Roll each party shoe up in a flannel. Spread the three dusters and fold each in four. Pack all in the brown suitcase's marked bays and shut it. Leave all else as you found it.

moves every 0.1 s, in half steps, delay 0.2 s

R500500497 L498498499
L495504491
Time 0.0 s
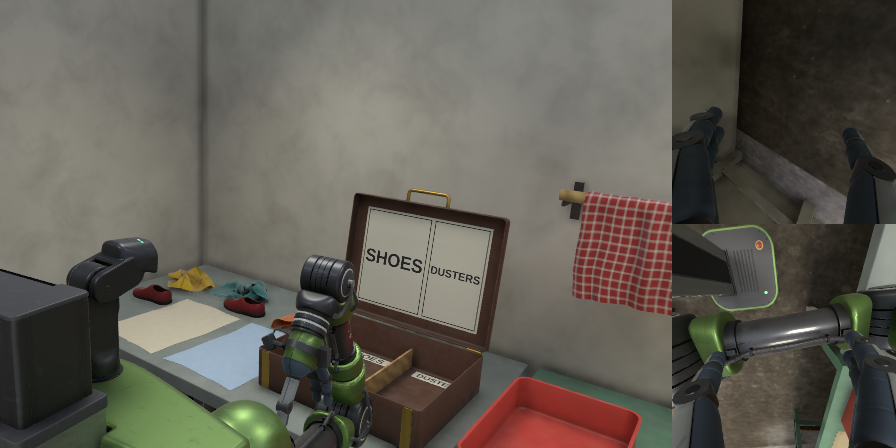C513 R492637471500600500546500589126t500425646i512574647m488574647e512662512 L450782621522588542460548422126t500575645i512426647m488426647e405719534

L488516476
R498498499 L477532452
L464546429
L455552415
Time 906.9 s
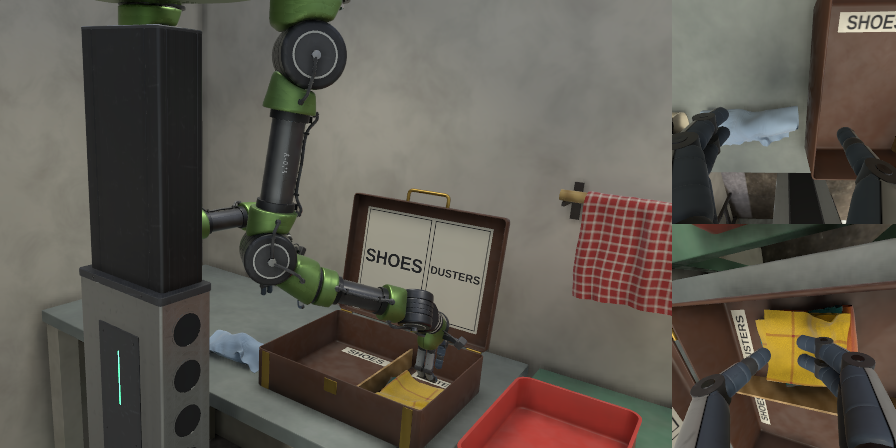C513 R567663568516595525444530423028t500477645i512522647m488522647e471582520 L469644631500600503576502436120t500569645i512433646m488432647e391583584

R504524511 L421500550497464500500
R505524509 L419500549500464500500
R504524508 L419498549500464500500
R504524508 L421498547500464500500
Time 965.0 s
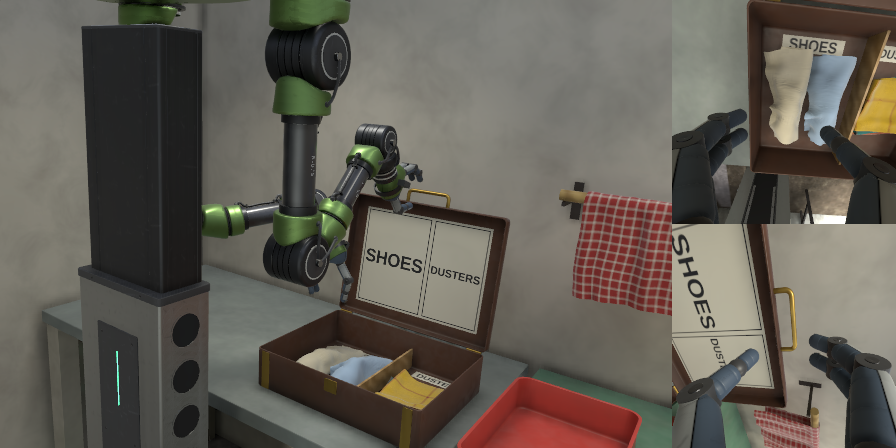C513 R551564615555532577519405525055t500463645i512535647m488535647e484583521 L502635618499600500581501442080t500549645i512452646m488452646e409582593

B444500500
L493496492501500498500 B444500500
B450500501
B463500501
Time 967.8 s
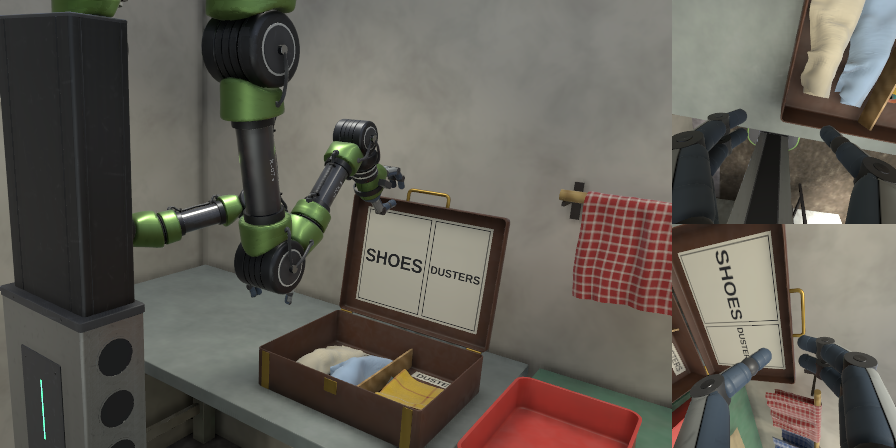C513 R539563600555536576521407529028t500477645i512523646m488523646e473582507 L465631600500600500588500452080t500549645i512452646m488452646e378583561

R532496547 L442486536502486501500
R530494546496500502500 L442488533502486501500
R529496545496500502500 L440488532500488500500
R530494543495500504500 L440488529500488500500
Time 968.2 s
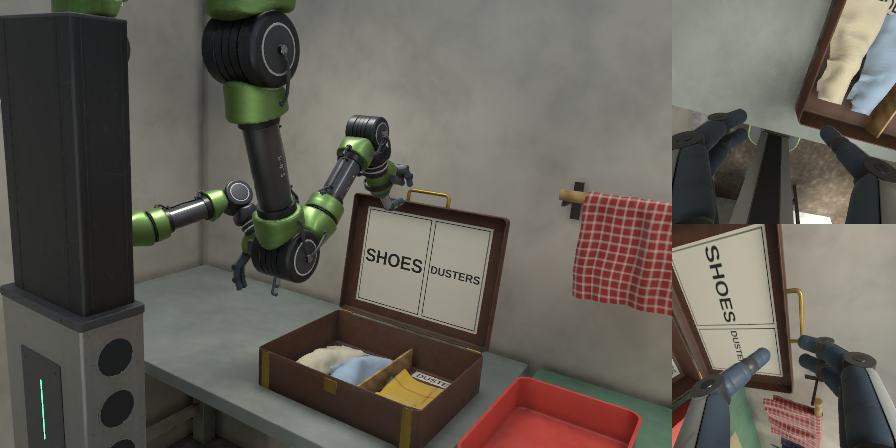C513 R545563608554539575523408532030t500476645i512523647m488523647e480579516 L455629606500600500591500460080t500549645i512452646m488452646e374583558

R531496544 L440488529500488500500
R531496544498500503500 L440488529500486500500
R531496544498500503500 L440490529502486501500
R531496544495500504500 L440490529502486501500
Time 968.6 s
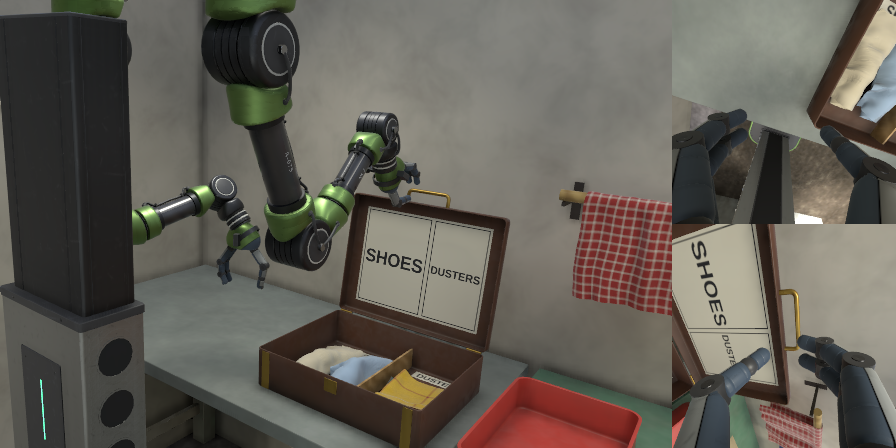C513 R551563616553542574524409534030t500476645i512523647m488523647e485576524 L445627611501600500594499466080t500549645i512452646m488452646e371583554

R531494544 L438490528502486501500
R531494544496500502500 L440488529500486500500
R530494543496500502500 L440488529500488500500
R525496537 L449490524499490502500
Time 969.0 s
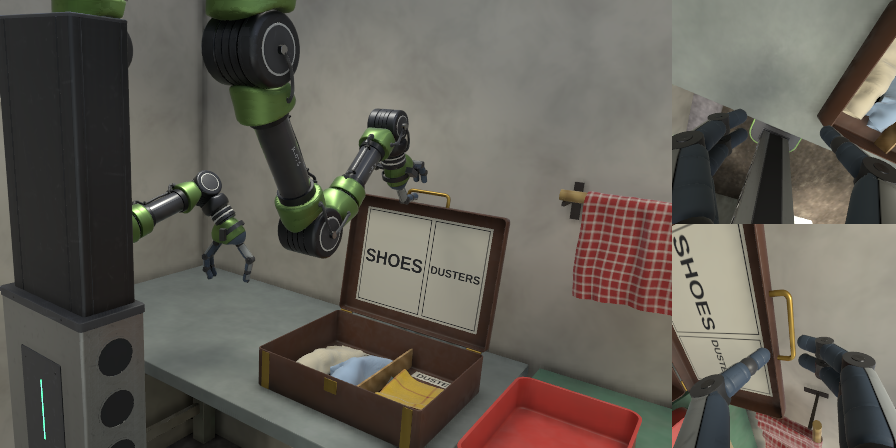C513 R556562624552545573526410536030t500476645i512523647m488523647e490571531 L435625617501600500597499475080t500549645i512452646m488452646e369582551

R519498527498500503500 L461492518500492503500
R511498516499500502500 L477496510
hold
hold
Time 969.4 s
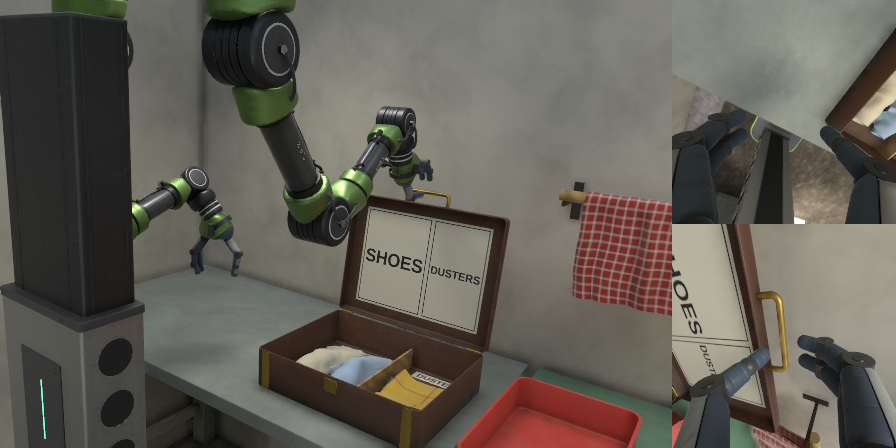C513 R561562631552547572527412538030t500476645i512523647m488523647e495567537 L426624621500600500598500481080t500549645i512452646m488452646e370582549

hold
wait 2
R502500501499500502500
R505504504
R508506509496500502500
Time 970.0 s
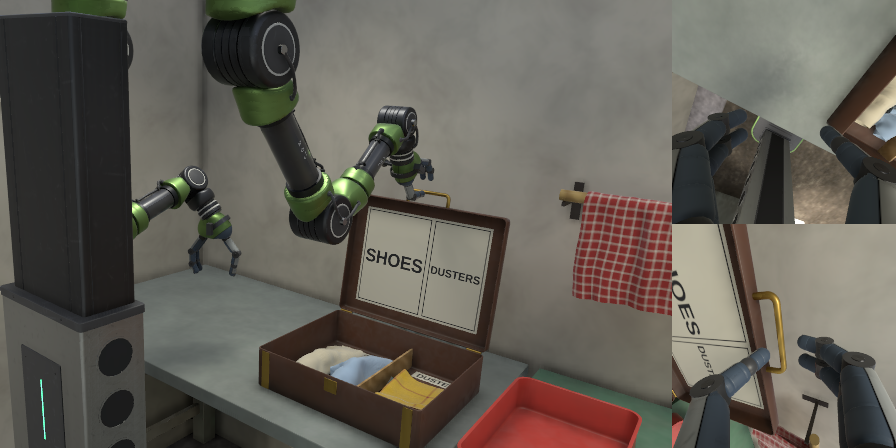C513 R561562631552547572527412538030t500476645i512523647m488523647e495566538 L426624622500600500598500481080t500549645i512452646m488452646e370582549

R511506511495500504500
R512506514494500505500
R512508514494500505500
R513510515494500505500
